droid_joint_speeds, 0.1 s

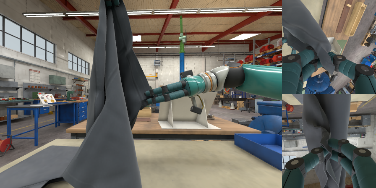R joints 58 50 -33 94 125 -55 -144, 499 -30 304, 4 97 -26, -100 4 0, 0, tips 0 -7 147, 12 6 148, -12 5 147. L joints 125 52 -55 86 -94 102 72, 497 85 588, 66 -9 -74, 74 19 64, 0, tips 0 2 141, 12 -8 145, -12 -8 145. Torso joints 484. Base. Head 0 0. Camera 198 0 313, 100 0 0, 0 -100 0

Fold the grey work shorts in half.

[0.08, 0.27, 0.01, 0.11, 0.06, -0.07, 0.14, 1.00, 0.000, 0.000, 0.000, 0.000, 0.000, 0.000, 0.000, 0.000, 0.000, -0.02, 0.01, 0.02, 0.02, 0.03, 0.00, 0.03, 1.00, 0.000, 0.000, 0.000, 0.000, 0.000, 0.000, 0.000, 0.000, 0.000, 0.000, 0.000, 0.000, 0.00, 0.00, 0.00]
